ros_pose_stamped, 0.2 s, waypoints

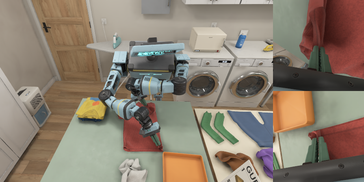R 658 52 38, 42 50 -76, 6 -85 -52, 4. L 351 -36 70, -3 45 -89, 7 -89 -45, 3. Base. Camera 1199 -29 869, -78 -6 -62, -7 100 -1
right_pose: {position: {x: 0.6581, y: 0.0519, z: 0.0377}, orientation: {x: -0.937, y: 0.029, z: -0.216, w: 0.273}}
right_gripper: {position: 0.0037}
left_pose: {position: {x: 0.3512, y: -0.0357, z: 0.0696}, orientation: {x: -0.972, y: -0.037, z: 0.006, w: 0.234}}
left_gripper: {position: 0.0025}
base: {forward: 0.0000, left: 0.0000, turn_left: 0.000}

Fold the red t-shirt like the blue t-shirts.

right_pose: {position: {x: 0.6586, y: 0.0472, z: 0.0343}, orientation: {x: -0.929, y: 0.035, z: -0.214, w: 0.299}}
right_gripper: {position: 0.0060}
left_pose: {position: {x: 0.3521, y: -0.0544, z: 0.0525}, orientation: {x: -0.965, y: -0.037, z: 0.007, w: 0.258}}
left_gripper: {position: 0.0051}
base: {forward: 0.0000, left: 0.0003, turn_left: 0.000}
